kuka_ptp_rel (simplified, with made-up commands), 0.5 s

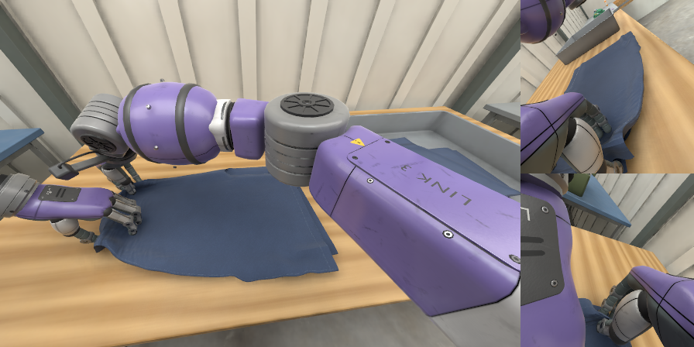R joints 127 -13 -92 63 -109 56 -146, 547 266 827, 0 0 -100, 66 75 0, 2, tips 17 39 124, 23 55 125, 5 56 124, -13 51 122. L joints 87 82 -52 117 112 -64 -47, 428 257 817, 1 -1 -100, -26 96 -1, 44, tips 16 -20 124, 21 -79 125, 4 -79 125, -12 -76 122. Torso joints 263. Base. Head -9 43. Camera 209 -13 1150, 72 -11 -68, -15 -99 0

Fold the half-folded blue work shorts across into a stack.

R: PTP_REL {A1 -0.02, A2 -0.05, A3 0.00, A4 -0.10, A5 0.02, A6 -0.01, A7 -0.06}
R: GRIP(0.1)
L: PTP_REL {A1 -0.13, A2 -0.11, A3 -0.08, A4 0.11, A5 -0.21, A6 0.20, A7 0.13}
L: GRIP(28.1)
L: SET_thumb({thumb_x -1.0, thumb_y -2.9, thumb_z -0.3})
L: SET_index({index_x -0.9, index_y 3.8, index_z -0.2})
L: SET_middle({middle_x 0.0, middle_y 4.9, middle_z 0.3})
L: SET_ring({ring_x 0.0, ring_y 5.7, ring_z 0.0})
